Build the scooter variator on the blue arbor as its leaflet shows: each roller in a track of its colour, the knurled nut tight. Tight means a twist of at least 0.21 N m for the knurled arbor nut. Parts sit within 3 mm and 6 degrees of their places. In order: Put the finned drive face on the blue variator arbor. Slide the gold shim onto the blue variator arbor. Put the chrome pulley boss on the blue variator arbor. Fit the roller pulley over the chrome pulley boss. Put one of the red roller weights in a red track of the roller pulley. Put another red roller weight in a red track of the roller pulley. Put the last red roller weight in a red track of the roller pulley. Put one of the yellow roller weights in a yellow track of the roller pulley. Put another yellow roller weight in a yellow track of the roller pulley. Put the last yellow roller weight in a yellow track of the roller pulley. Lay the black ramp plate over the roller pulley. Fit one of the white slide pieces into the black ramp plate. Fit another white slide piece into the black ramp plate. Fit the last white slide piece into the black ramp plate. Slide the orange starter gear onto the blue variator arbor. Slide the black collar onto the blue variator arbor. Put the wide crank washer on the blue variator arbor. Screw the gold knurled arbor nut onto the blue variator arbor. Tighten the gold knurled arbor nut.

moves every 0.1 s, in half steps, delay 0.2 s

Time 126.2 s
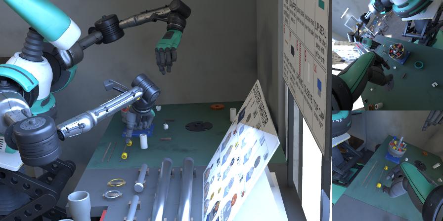C518 R461632608466594503509500600012t515528624i515566625m506543574r490540566l479539559e417599527 L491605689501600499549501587007t515469624i516437625m506457574r490459566l479461560e437574750

hold
hold
hold
hold
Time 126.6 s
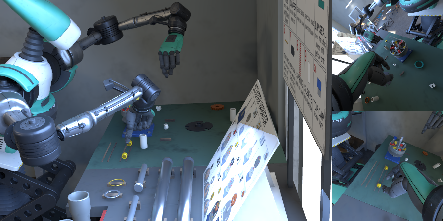C518 R461632608466594503509500600012t515528624i515566625m506543574r490540566l479539559e417599527 L492607690499600500541500591007t515469624i516437625m506457574r490459566l479461560e437575752

R492518501
R483540503
R480552503500498500500
R483552503
R489540502
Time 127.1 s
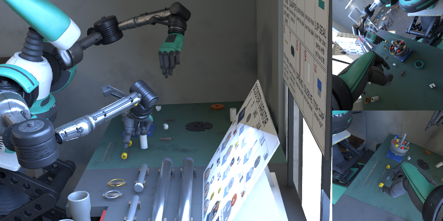C518 R458638609466594503508500600012t515528624i515566625m506543574r490540566l479539559e416600526 L492607690500600500542500591007t515469624i516437625m506457574r490459566l479461560e437575752

R496526499
R497512500
hold
R500500500
